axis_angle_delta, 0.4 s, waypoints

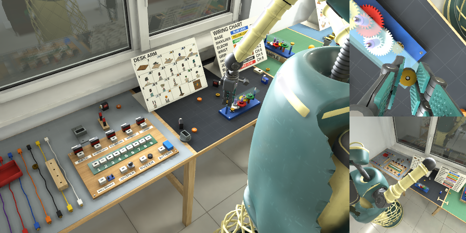R 636 -78 101, 0 0 -100, -70 72 0, 21. Base. Camera -362 566 1017, 71 -25 -66, -33 -94 0

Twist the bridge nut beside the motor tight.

position: 0.0 0.0 0.0; rotation: 0.01 0.00 -1.00 7.8; gripper: 0.0
base: 0.0 0.0 0.0
